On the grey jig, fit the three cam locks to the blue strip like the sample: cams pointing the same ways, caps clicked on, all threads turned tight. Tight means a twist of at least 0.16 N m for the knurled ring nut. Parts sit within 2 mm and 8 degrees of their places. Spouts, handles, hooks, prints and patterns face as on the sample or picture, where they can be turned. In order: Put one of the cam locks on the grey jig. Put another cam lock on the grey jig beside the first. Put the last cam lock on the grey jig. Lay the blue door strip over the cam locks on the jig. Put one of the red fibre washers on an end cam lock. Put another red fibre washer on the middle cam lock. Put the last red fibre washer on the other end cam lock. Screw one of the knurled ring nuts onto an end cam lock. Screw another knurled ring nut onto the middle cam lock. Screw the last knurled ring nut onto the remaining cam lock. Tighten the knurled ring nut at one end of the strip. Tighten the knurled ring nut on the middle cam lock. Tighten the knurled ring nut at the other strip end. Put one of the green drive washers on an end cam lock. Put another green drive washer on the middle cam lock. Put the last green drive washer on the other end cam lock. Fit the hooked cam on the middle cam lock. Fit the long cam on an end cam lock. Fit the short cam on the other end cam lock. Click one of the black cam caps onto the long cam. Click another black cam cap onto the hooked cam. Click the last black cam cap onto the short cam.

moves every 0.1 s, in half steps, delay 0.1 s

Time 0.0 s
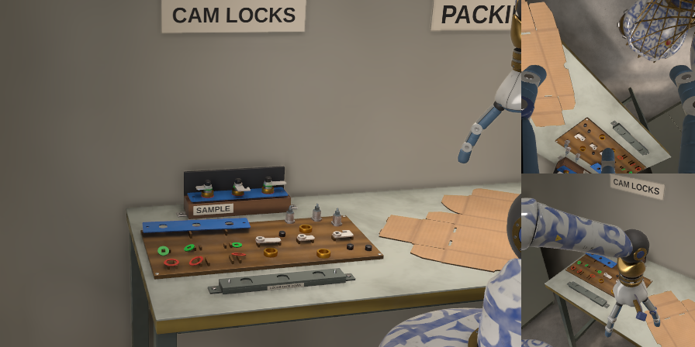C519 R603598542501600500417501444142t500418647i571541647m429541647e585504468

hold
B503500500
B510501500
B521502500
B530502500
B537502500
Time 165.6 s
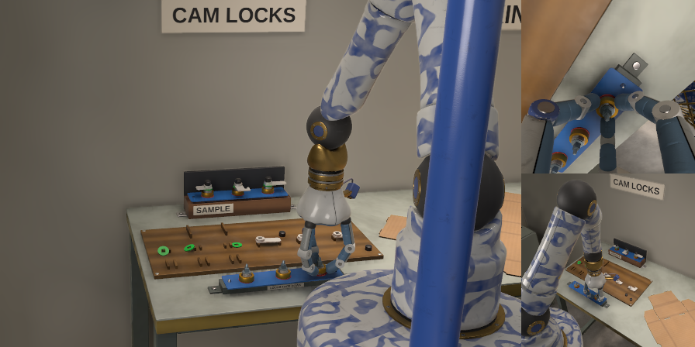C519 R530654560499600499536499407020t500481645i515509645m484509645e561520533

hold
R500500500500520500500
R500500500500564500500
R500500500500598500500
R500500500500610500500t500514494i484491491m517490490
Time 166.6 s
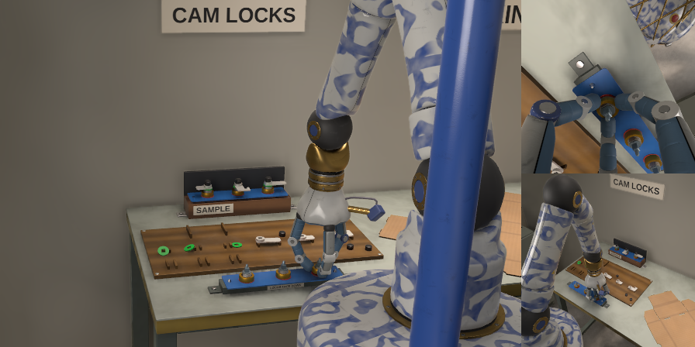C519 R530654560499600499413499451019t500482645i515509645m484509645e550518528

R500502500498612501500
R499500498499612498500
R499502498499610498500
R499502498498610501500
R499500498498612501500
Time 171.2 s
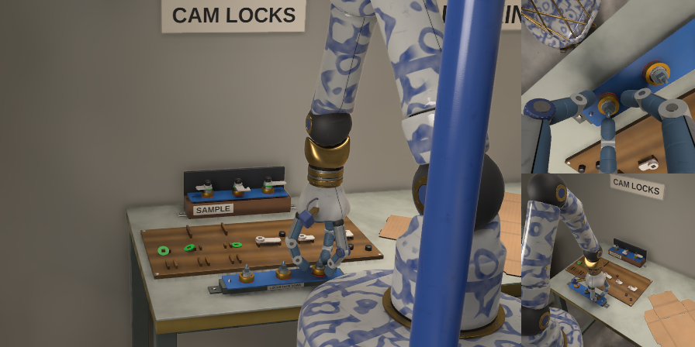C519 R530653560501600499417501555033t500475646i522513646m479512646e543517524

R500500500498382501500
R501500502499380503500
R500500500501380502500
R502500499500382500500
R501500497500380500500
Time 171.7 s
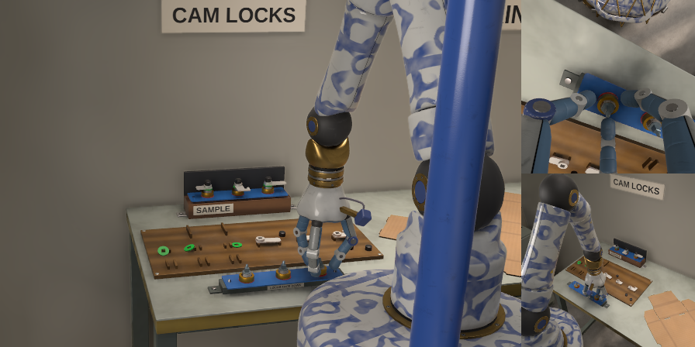C519 R530653559500600499408500461033t500475646i522513646m479512646e551517528

R500500500500380500500
R500500500500380500500
R500500500498382501500
R500502500499382503500t500501500i499499500m502499500e530508516
R500510500499382503500t500507497i491495496m509495496
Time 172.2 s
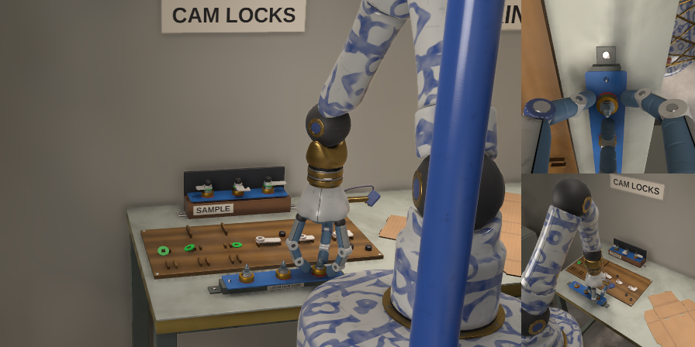C519 R530653559499600498504498400032t500476646i521512646m479512646e560519532

R500512500500402500500t500504500i497498500m503498500
R500508500500448500500t500503501i497498501m503498501
Rt500497501i503502501m498501501
R501502497500498500500t500504498i493496497m508496496
R500502500t500512494i484491491m517491490
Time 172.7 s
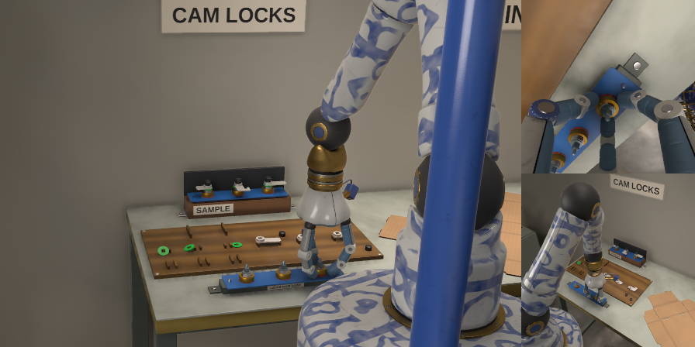C519 R530655559500600498538499408024t500479646i518510645m483509646e563521534

R500502500500502500500t500518491i478487486m523488485
R500500500i480489488m521488487
Rt500515492
Ri481489488
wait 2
R500500500500504500500
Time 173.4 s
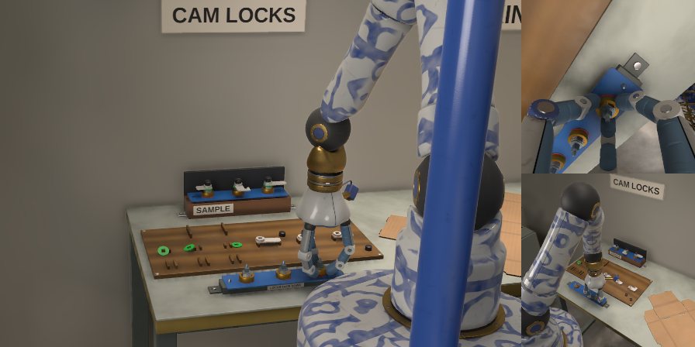C519 R530655559500600498538499407019t500481644i515509644m485509644e562521534

R500500500500536500500
R500498500500580500500
R500498500500606500500
R500500500500612500500
R499498498499612498500
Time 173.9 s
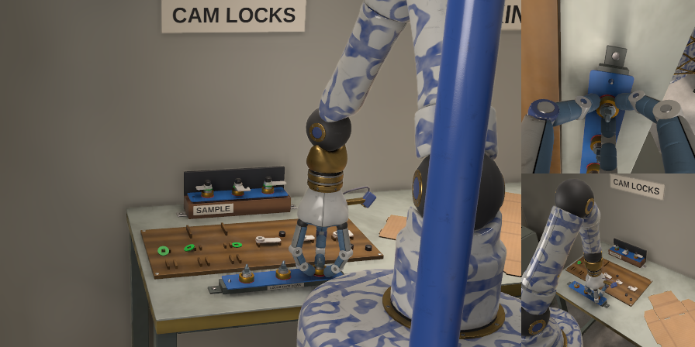C519 R530655559499600499460498408019t500481644i515508644m485509644e557519532

R499498498499612498500
R499500498500610500500
R501498497500612500500
R501498497497612499500i480491488
R499500498497612499500
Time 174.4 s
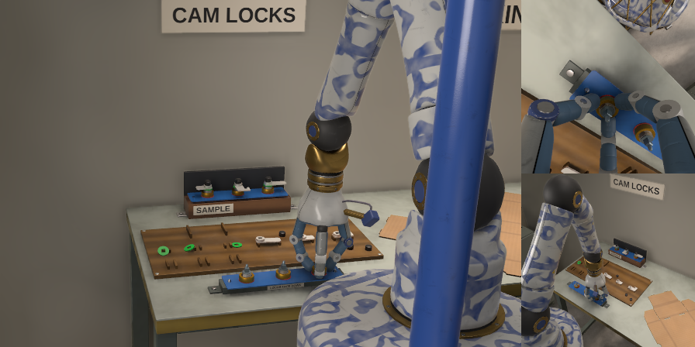C519 R530655560500600499403499477019t500481644i515508644m485509644e549518529

R499500498499610498500
R498498496500612500500
R498498496500612500500
R499498498497612499500
R499500498497612499500
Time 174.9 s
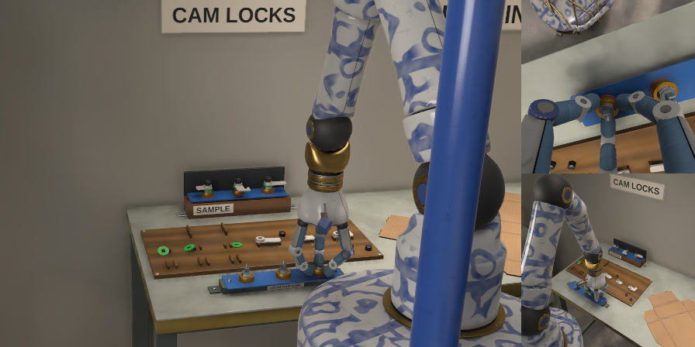C519 R530655560500600499430501571019t500481644i515509644m485509645e542518525

R498500496497612499500i482490489m520487487
R498498496497610499500
R498500496497610499500
R499500498497612499500
R498500496499612498500
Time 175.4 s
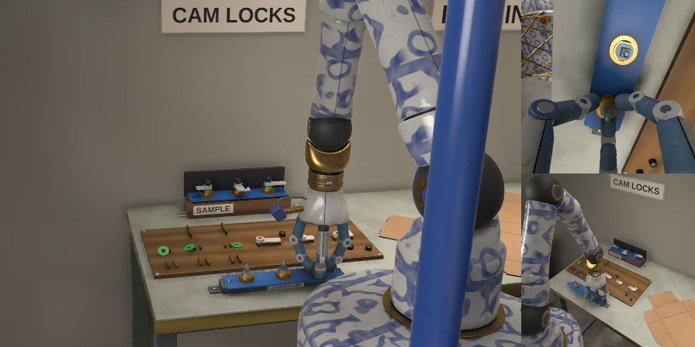C519 R530655560500600498534502594019t500481644i515509644m485509644e534519522

R497500497499612498500
R497500497497612499500
R499500498497610499500
R499500498497610499500
R497500499499610498500
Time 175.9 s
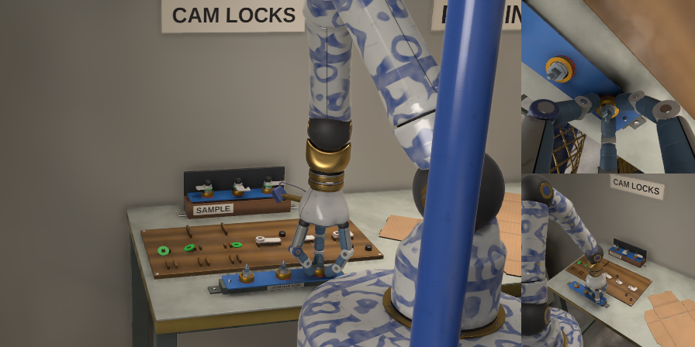C519 R530655560500600498598501520019t500482644i515508644m485509645e526521519

R497500499497612499500
R499500498497612499500i480491489m519485486
R499502498497612499500
R498502496497612497500
R498502496497610497500
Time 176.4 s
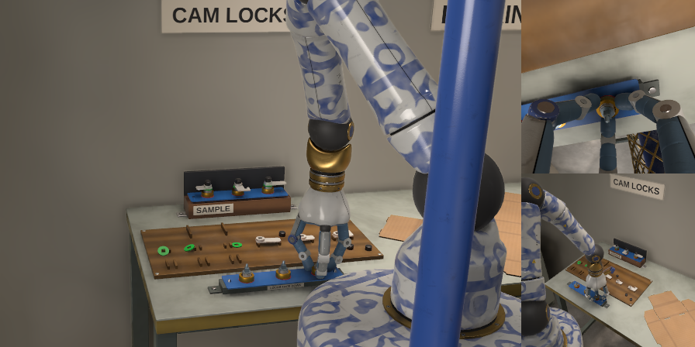C519 R530655560499600498575499433019t500481644i516508644m485508644e517525515

R499502498499574498500
R499502498500530500500
hold
Ri480492489
Rt500513494i483493492m517488489
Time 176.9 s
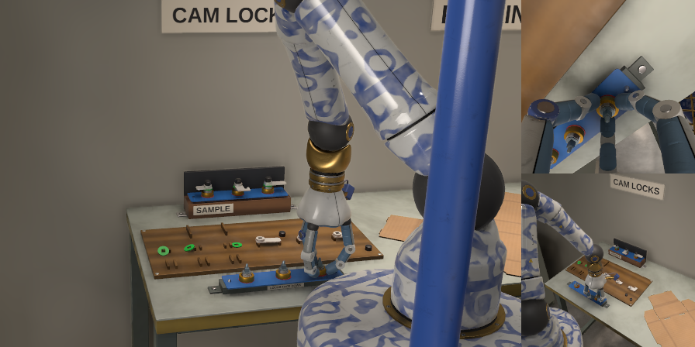C519 R530655560499600499548500412019t500481644i515508644m485508644e514527513

Rt500506498i493497497m507495496
Rt500499500i500499500m499500500
Rt500499500i501500500m499500500
Rt500499500i501500500m499500500
hold
R500502500498496501500
R500494500499460498500
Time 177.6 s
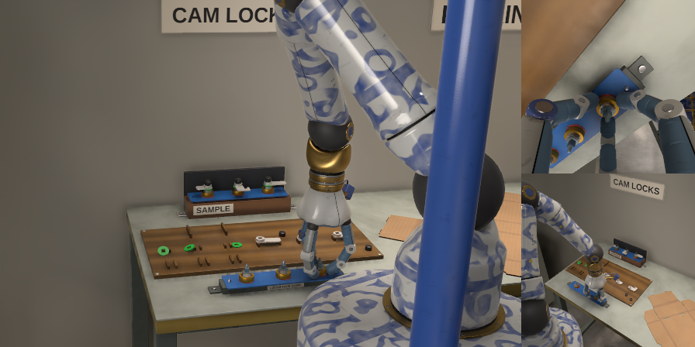C519 R530654560499600499548500412023t500480645i517509645m483509645e514527513

R500486500503412497500
R500488500504386498500t500500499m501500499
R500494500501380502500
R500498500498378501500t500499501i502501501m497502501
R500498500500380500500t500497502i503502502
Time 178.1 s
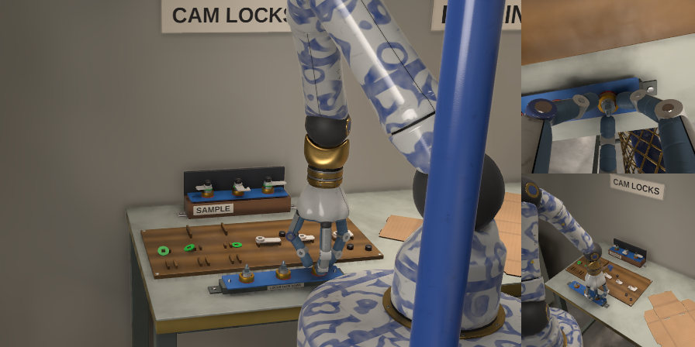C519 R530653560501600500598499479023t500479644i517509645m484509644e523521515

R500500500501382502500i503503502m496503502
R502500499499382503500t500497501m497502501
R502500499498380501500i502502501
R500498500500382500500i501501500
R500500500501380502500
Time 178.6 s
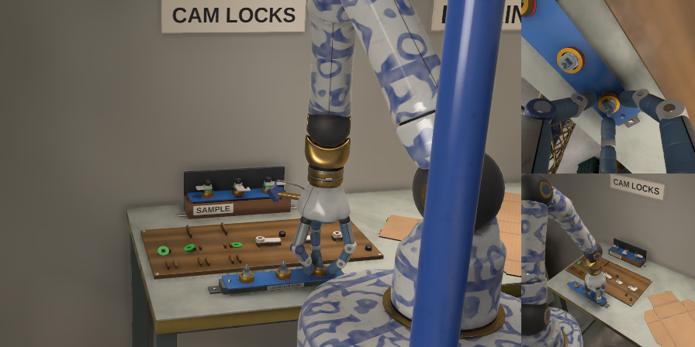C519 R530653560501600499555500584032t500476646i521512647m479512646e532518519

R501500502501380502500
R500500500498380501500
R500500500498380501500
R500500500500380500500
R500498500501382502500
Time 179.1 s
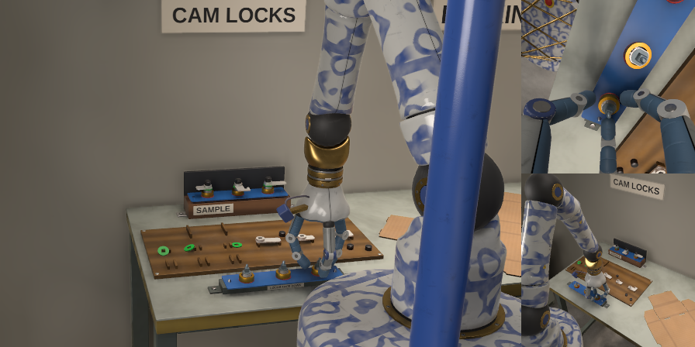C519 R530653560500600499459501591033t500475646i521512647m479512646e541517523

R500498500500382500500
R500500500500382500500
R500500500498380501500
R500500500498380501500
R500500500500380500500
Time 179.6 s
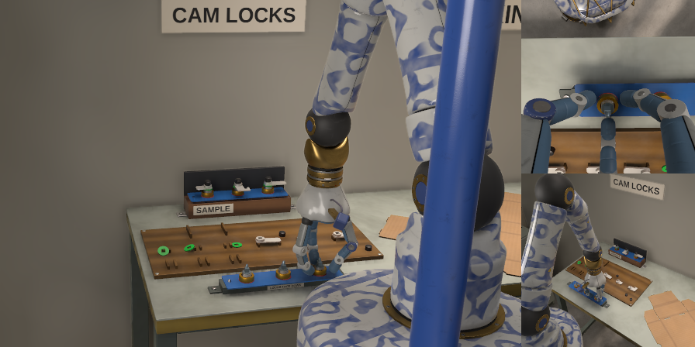C519 R530653560500600499400500506033t500475646i521512647m479512646e550517527

R500500500501380502500
R502500499498382501500
R502500499500382500500
R500500500500382500500
R500500500499382503500t500501500i499499500m501500500
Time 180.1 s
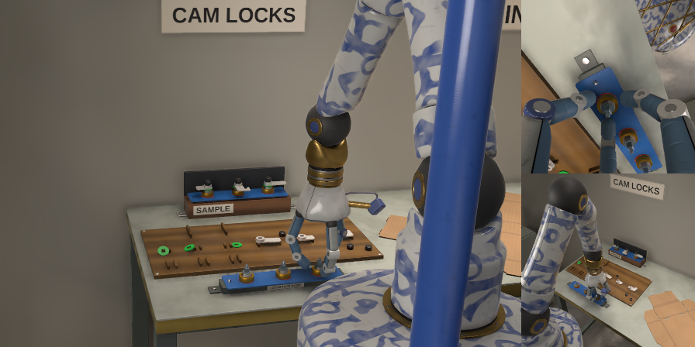C519 R530653560500600499460499409033t500475646i521512647m479512646e558518531

R500506500499382503500t500503499i495497498m504497498
R500514500500384500500t500501500i499499500m500500501
R500512500500418500500t500504500i496498500m503498500
R500506500t500503501m502499501
Rt500503501i497498501m503499501
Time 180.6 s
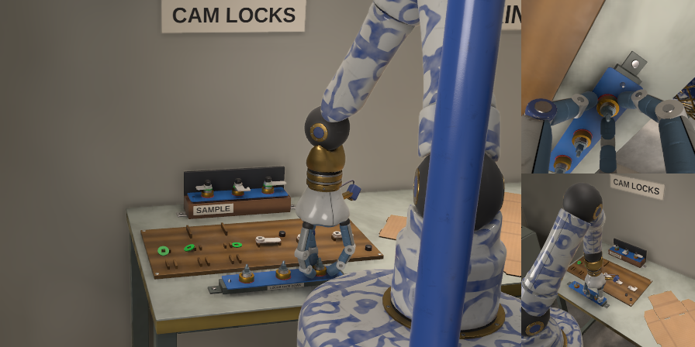C519 R529654560500600498538499407025t500479646i517510646m482510646e565521535

R499504498500502500500t500504500i497498500m504498500
Rt500505500i501500500m504498500
Rt500502499i497498499m503499499
Rt500510495i487492493m512493493
Rt500516491i477487486m520488487
Rt500520489i474485483m524486484
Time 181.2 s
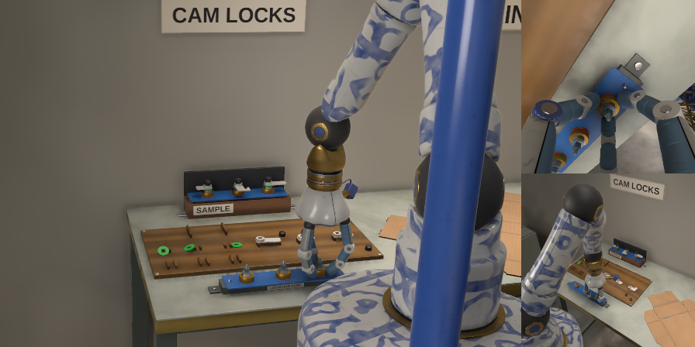C519 R529654560500600499538499407021t500482646i516509646m484509646e565521535

Rt500519490i475486484
hold
hold
R502502499500518500500
R501502497500556500500
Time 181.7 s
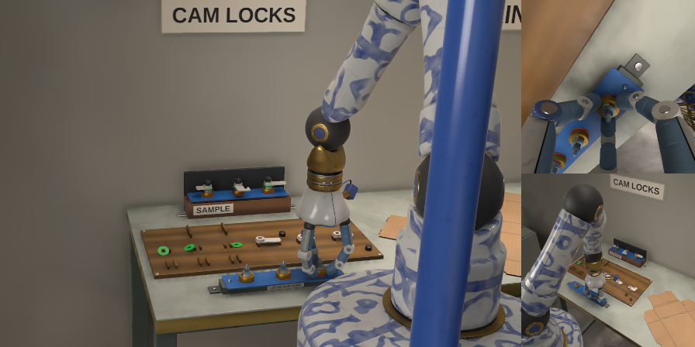C519 R529655560500600499537499407019t500483645i515509646m485509645e564521535

R499502498498592501500
R500502500498606501500
R500502500499608498500
R499500498499608498500
R499500498500610500500
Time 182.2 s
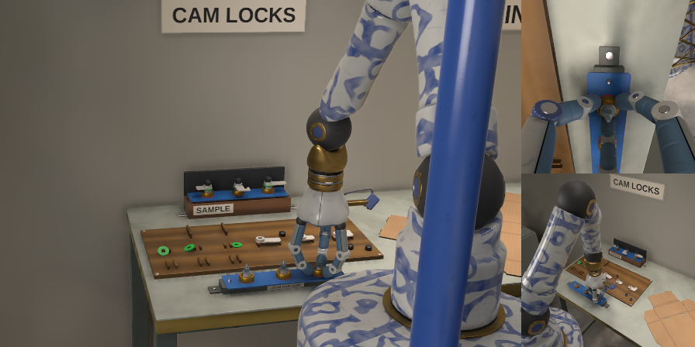C519 R529655560500600499458499409019t500482645i515509646m485509645e557519532

R499500498500608500500
R499500498497606499500
R499500498497606499500
R499500498500606500500
R499500498500604500500
